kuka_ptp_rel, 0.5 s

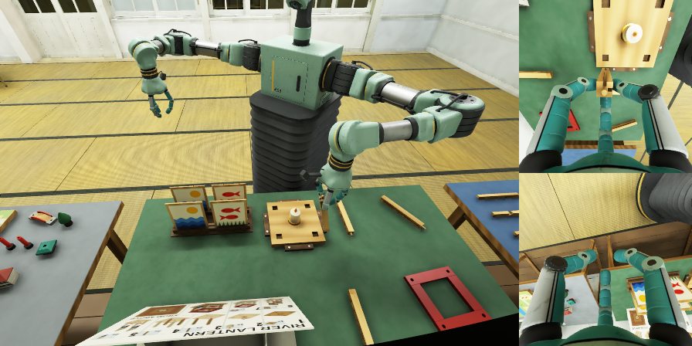R joints 104 68 -93 104 -124 121 85, 441 -407 271, 0 0 -100, 0 100 0, 31, tips 0 -24 147, 20 12 146, -20 11 146. L joints 106 70 -109 119 -117 97 -90, 410 356 197, 3 -3 -100, -31 -95 2, 16, tips 0 17 147, 16 -11 147, -11 -6 145. Torso joints 386. Base. Camera 923 490 763, -58 -45 -67, -61 79 0

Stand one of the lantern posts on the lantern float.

R: PTP_REL {A1 -0.03, A2 -0.04, A3 -0.01, A4 -0.09, A5 0.00, A6 -0.02, A7 -0.03}
R: GRIP(31.1)
L: PTP_REL {A1 -3.24, A2 6.43, A3 2.31, A4 3.51, A5 0.99, A6 -10.23, A7 2.83}
L: GRIP(1.5)
